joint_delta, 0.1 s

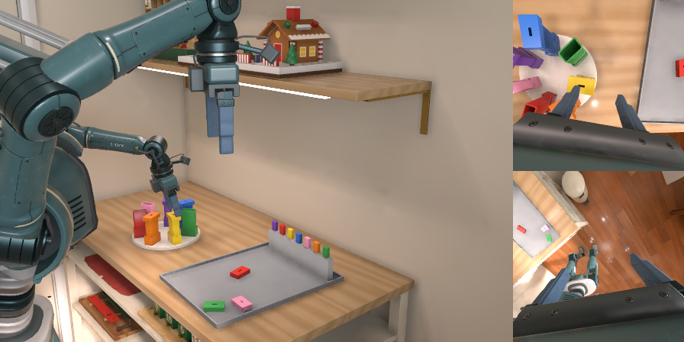R joints -16 145 43 78 -39 110 -153, 388 -283 540, 0 0 -100, 0 -100 0, 110. L joints 75 97 -84 114 -99 70 30, 367 484 142, 22 5 -97, 21 -98 -1, 65. Torso joints 469. Base. Camera 245 -1128 737, 23 93 -28, 97 -24 -1

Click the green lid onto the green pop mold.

L490427519551474553585500
